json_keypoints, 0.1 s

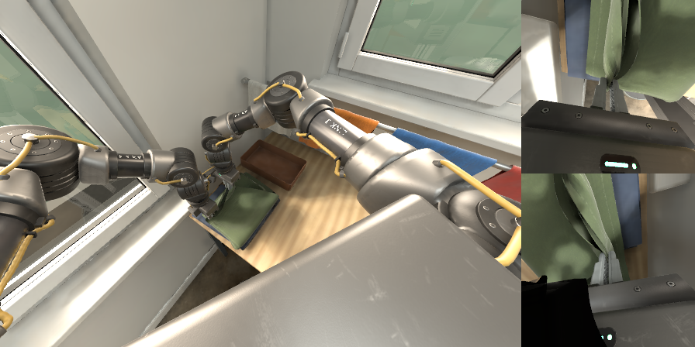R 548 -82 99, 0 0 -100, 87 50 0, 4. L 462 32 89, 0 0 -100, -86 -50 0, 9. Base. Head -25 53. Camera 118 -32 725, 55 -26 -79, -42 -91 0
{"right": {"points": [547.8, -81.3, 219.0, 537.1, -87.9, 99.1, 558.0, -75.8, 99.0]}, "left": {"points": [462.2, 32.5, 208.6, 449.5, 25.2, 88.7, 474.2, 39.6, 88.6]}, "base": [0.0, 0.0, 0.000], "head": [-0.436, 0.918]}

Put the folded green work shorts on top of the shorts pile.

{"right": {"points": [555.2, -76.3, 210.8, 546.3, -82.1, 90.8, 564.8, -71.4, 90.8]}, "left": {"points": [470.0, 37.6, 202.5, 458.7, 31.1, 82.5, 481.1, 44.1, 82.5]}, "base": [-0.1, 0.0, 0.000]}
